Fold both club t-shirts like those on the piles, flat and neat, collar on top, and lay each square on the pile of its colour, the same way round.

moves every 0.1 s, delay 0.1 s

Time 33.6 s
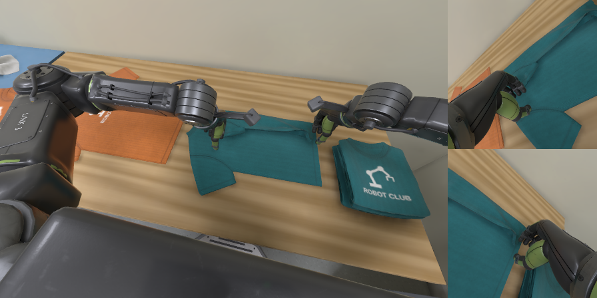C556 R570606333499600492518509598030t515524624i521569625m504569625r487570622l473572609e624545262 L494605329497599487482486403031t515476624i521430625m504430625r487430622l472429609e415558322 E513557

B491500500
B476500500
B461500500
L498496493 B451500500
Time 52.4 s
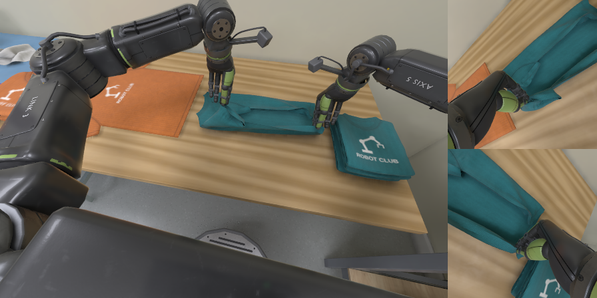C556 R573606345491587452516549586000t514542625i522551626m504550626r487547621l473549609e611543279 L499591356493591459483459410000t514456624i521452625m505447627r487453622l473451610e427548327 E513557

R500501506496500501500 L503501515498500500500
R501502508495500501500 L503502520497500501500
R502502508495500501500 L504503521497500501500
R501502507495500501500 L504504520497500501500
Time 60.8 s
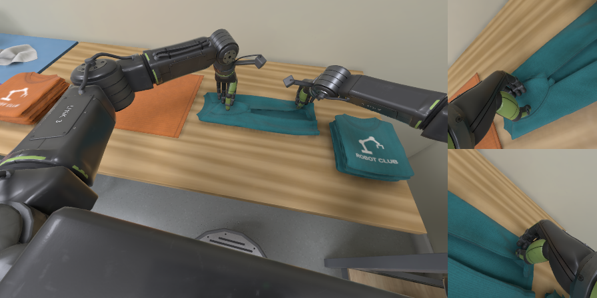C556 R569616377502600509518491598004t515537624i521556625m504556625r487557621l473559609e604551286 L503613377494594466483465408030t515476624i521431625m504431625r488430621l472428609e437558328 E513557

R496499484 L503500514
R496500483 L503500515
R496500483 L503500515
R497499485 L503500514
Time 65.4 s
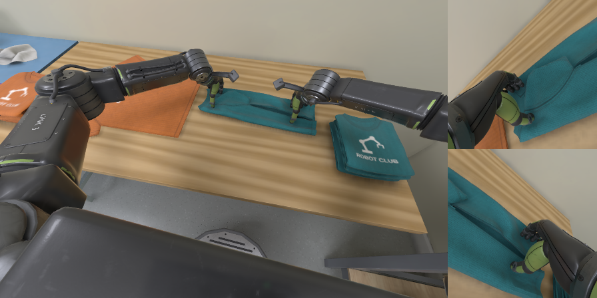C556 R562618369500600500527500596066t515506625i521587626m504587625r487588621l473588609e604550287 L490617390500600501473501404068t515495624i521412625m504412625r488411622l472411609e420561323 E513557

Rm499500500 L500501499499500500500
Lm500499500
hold
Rt500493500i499506500m500507500r500506500l499507498 Lt500506500i499493500m500492500r500493500l500493497
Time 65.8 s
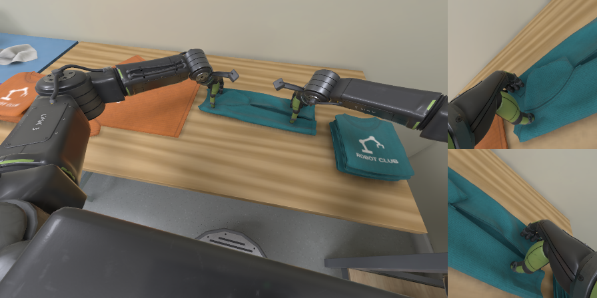C556 R562618369500600500527500596066t515506624i521587626m504587625r487588621l473588609e604550287 L490617391500600500473500404068t515495625i521412625m504412625r488411622l472411609e421561324 E513557

Rt500482499i499517499m500518499r500514500l499512495 Lt501520498i499480498m500479500r500485500l500487495
Rt500481498i500518498m500520499 Lt501522496i499478497m500476499r500487500
Rt500484496i500514497m500517498r500509500 Lt501519494i500484495m500478498r500492500
Rt500491497i500507498r500503500l500505498 Li500498500m500486498r500495500l499493497
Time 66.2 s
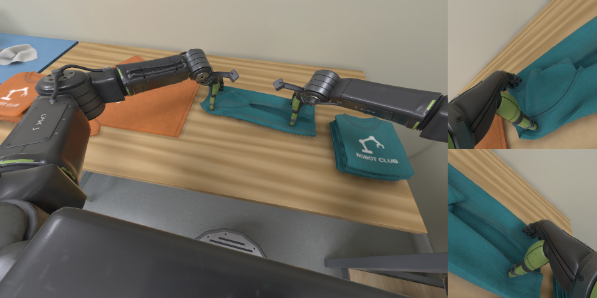C556 R562618369500600500527500596096t515490624i521604625m504604625r487601622l472598606e604550287 L490617390500600500473500404096t516513622i520391623m504392625r487398622l473401605e421561324 E513557

Rt499495498i500503499 Lt499499500i501503501r500496500
Rt499499499i500496502m500501500 Lt499494503i501503501m500498499
Rt500502500i500494502m500499501 Lt500493504m500502500l500498499
Rt500504501i501494502m500498501 Lt500496502i500502501m500504501
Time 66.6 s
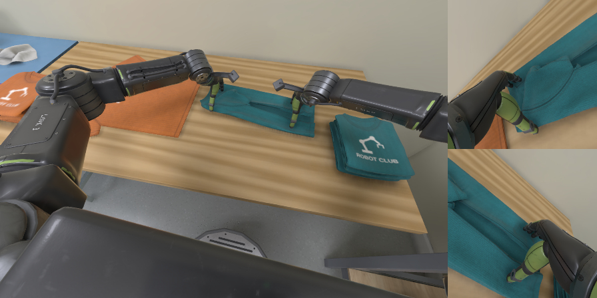C556 R562618369500600500527500596096t515485621i520607624m504609624r487602622l472601604e604550287 L490618390500600500473500404096t515515622i521393623m504384623r487393622l472396602e421561323 E513557

Rt500505502i501495501m501497501 Lm500506502
R500499499t500505502i501496501m501496501 Li500502501m500507502
Rt500505502i500497501m500495501 Lm499507501
Rt500505502m500495501 Lm499507501
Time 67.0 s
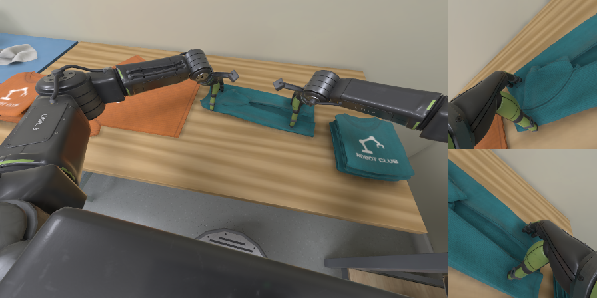C556 R562618369500600500527500596096t515489623i521601625m504606625r487602622l472602604e604550287 L490617390500600500473500404096t515512623i521395624m504388624r487393622l472395602e420561323 E513557

Lm500507501
Rm500496501 L500500498m500506501
Lm500506501
Rt500503500m500497500 L500500498m500505501
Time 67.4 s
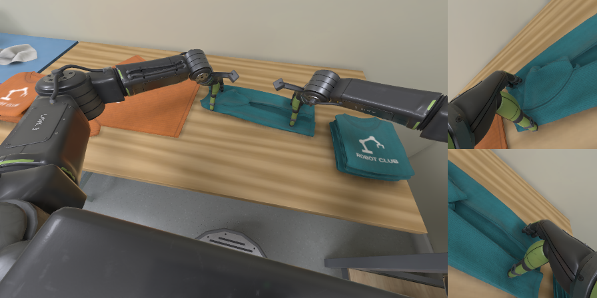C556 R562618369500600500527500596094t515492624i521600626m504603626r487602622l472602604e604550287 L490617390500600500473501404096t515512623i521395625m504393625r487393622l472395602e420561323 E513557

Li500499500
Rt500502500i500501500 L499500498
hold
Rt500500501
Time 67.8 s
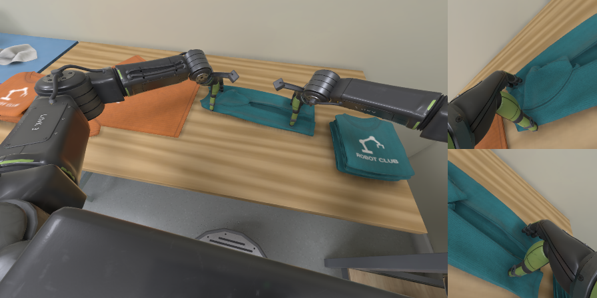C556 R562618369500600500527500596092t515494624i521601626m504601625r487602622l472602604e604550287 L490617390500600501473501404096t515512623i521396625m504394625r487393622l472395602e420561323 E513557

L500500498
hold
Ri500501500
R500500499 Lm501503501
R500497499 L500497498
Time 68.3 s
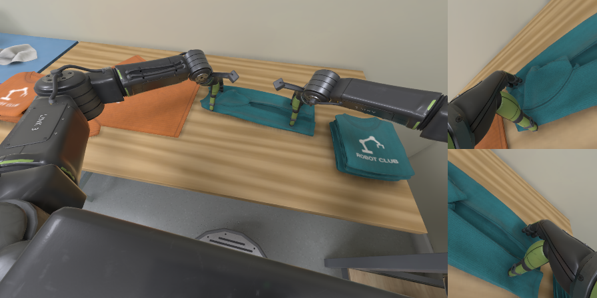C556 R562618369500600500527500596092t515494625i521601626m504601625r487602622l472602604e604550287 L490617390500600500473501404096t515512623i521396625m504394625r487393622l472395602e420561323 E513557

R500493499t500500499 L500493498m501502501
R500486499t500499499m499500500 L500486499
R500481499t500498500m500501500 L500481500m500499500
R500478499 L500479499m499498499
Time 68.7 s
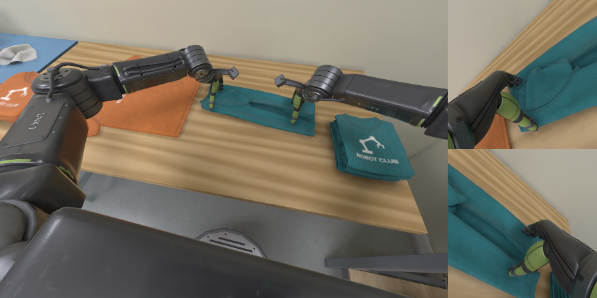C556 R562614369500600500527500596092t515494624i521601626m504600625r487602622l472602604e604549286 L490614389500600500473500404096t515512623i521396625m505396626r487393622l472395602e420560323 E513557

R500478499m500501500 L500479499
R500478499m500501500 L499479499m499498499e501488502
R500479500 L500481499m500499500
R500484499 L500484499
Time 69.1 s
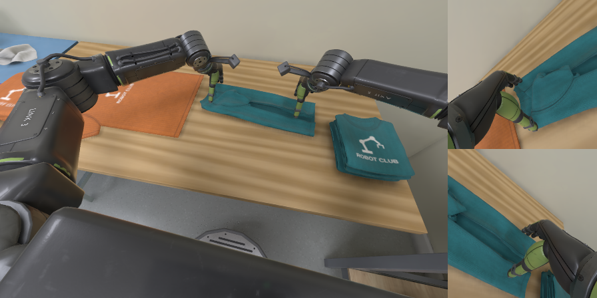C556 R562605369500600500527500596094t515492624i521601626m504602625r487602622l472602604e605544286 L490605389500600500473500404096t515512623i521396625m504394625r487393622l472395602e419556323 E513557

R500489499 L500489499
R500494499
hold
hold
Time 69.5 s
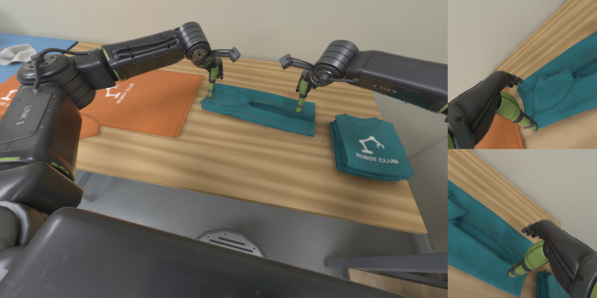C556 R562602369500600500527500596094t515492624i521601626m504602625r487602622l472602604e605542285 L490602389500600500473500404096t515512623i521396625m504394625r487393622l472395602e419554324 E513557

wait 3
L501498499
hold
hold
L500499499
hold
Rt500506500i500498500m500494500r500494500l500499501 Lt500495501i500505501m500506500r500506500l500504502
R498499497t500512500i500492499m500488500r500488500l500494503 L500499498500501500500t500488501i500512500m500512500r500512500l500509505
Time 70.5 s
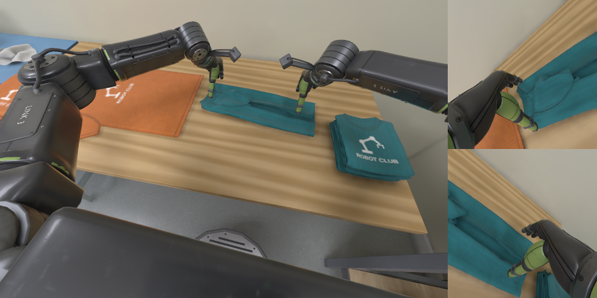C556 R562602369500600500527500596094t515492624i521601626m504602625r487602622l472602604e605542285 L490602389500600500473500404096t515512623i521396625m504394625r487393622l472395602e419554324 E513557

R497498495t500512500m500488500r500488500l500493504 L499499497500503500500t500487501i500510500m500512500
R495497492500501500500t500510500i500494499m500488500r500488500l500490504 L498498496500506500500t500487500i500507499m500512500r500511500l500506503
R492496489t500512500i500492499m500488500r500488500l500489503 L498497495501508500500t500488500i500509499m500512500r500511500l501509503
R489496484500501500500t500513500i500488500m500488500r500488500l500488502 L497497493501511500500t500487500i500512500m500512500r500511500l501511503
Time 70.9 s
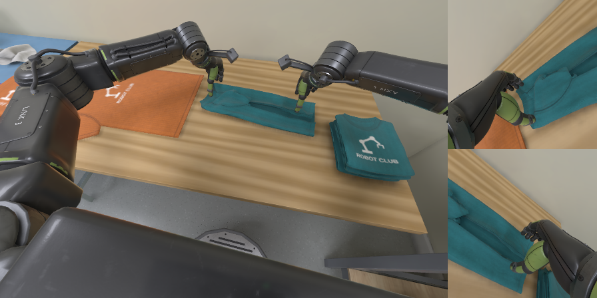C556 R561601367500600500528500596068t515506625i521591626m504587625r487587622l472592608e605542285 L490602388500600500467500405073t515497624i521408625m504409625r487408622l472405607e418554323 E513557

R486495481500502500500t500511500i500489500m500488500r500488500l500486501 L496497492500513500500t500487500i500511500m500512500r500511500l500510502
R482494478500502500500t500509500i500488500m500488500r500488500l500489500 L495497491500515500500t500489500i500512500m500512500r500512500l500513500
R480494477500502500500t500509500i500488500m500495500r500495500l500490500 L495497491500517500500t500490500i500512500m500512500r500512500l500511500
R478495476500503500500t500502500i500490500m500495500r500495500l500497500 L495497491500517500500t500491500i500510500m500505500r500511500l500510500
